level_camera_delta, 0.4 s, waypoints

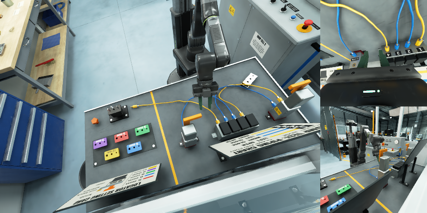R 112 687 328, 3 85 -52, 100 0 5, 31. Base. Camera 789, -15 88 45, 99 17 0

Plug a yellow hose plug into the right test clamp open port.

R399496522499550500500 B500500500
